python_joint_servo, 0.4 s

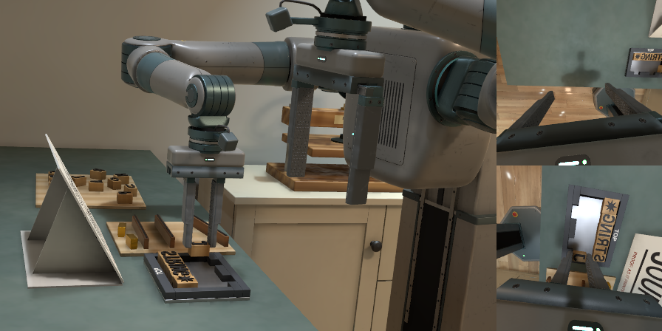R joints 88 16 -94 110 -94 86 14, 502 17 53, 0 0 -100, 99 -17 0, 33. L joints 111 66 -91 106 -76 105 -138, 528 423 261, 0 0 -100, 0 -100 0, 128. Torso joints 679. Base. Camera 1073 1214 467, -47 -86 -20, -88 46 9
right.servo_j([1.532, 0.272, -1.639, 1.917, -1.636, 1.506, 0.248])
right.gripper.move(0.033)
left.servo_j([1.938, 1.147, -1.587, 1.857, -1.332, 1.827, -2.401])
left.gripper.move(0.128)
torso.move(0.679)
base.move(0.000, 0.000, 0.000)

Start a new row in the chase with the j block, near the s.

right.servo_j([1.506, 0.276, -1.658, 1.917, -1.670, 1.490, 0.247])
right.gripper.move(0.027)
